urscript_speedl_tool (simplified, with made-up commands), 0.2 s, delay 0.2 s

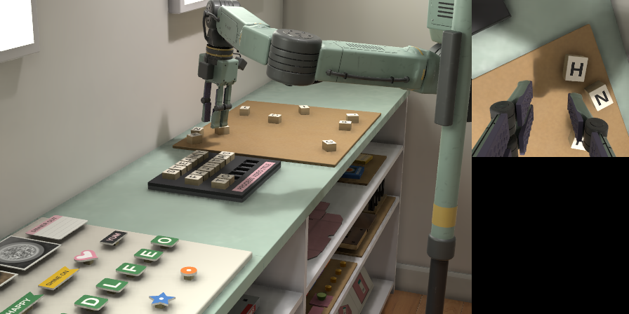R -54 474 1815, -10 99 4, -68 -10 72, 35. Base. Camera 547, 0 30 95, 100 0 0

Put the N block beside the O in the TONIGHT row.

speedl(in_tool([0.023, 0.102, 0.042, -0.03, 0.04, 1.70]), a=5)
rq_move(180)
set_base([0.000, 0.000, 0.00])
